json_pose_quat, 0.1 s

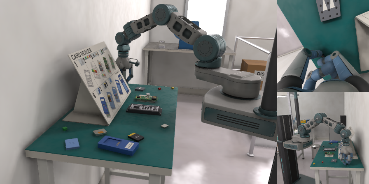R 724 -105 18, 6 -6 -100, 70 72 0, 13, tips 0 -15 157, -10 0 139, 0 16 157, 23 0 98. Base. Camera -95 1029 429, 50 -81 -32, -84 -54 3
{"arm": {"position": [0.724, -0.105, 0.018], "rotation": [0.041, 0.376, 0.926, -0.016], "gripper": 0.013, "thumb": [0.000, -0.015, 0.157], "index": [-0.010, 0.000, 0.139], "middle": [0.000, 0.016, 0.157], "ring": [0.023, 0.000, 0.098]}, "base": [0.000, 0.000, 0.000]}

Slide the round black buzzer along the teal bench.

{"arm": {"position": [0.723, -0.105, 0.018], "rotation": [0.040, 0.376, 0.925, -0.016], "thumb": [0.000, -0.016, 0.157], "index": [-0.011, 0.000, 0.138], "middle": [0.000, 0.015, 0.157], "ring": [0.023, 0.000, 0.099]}}
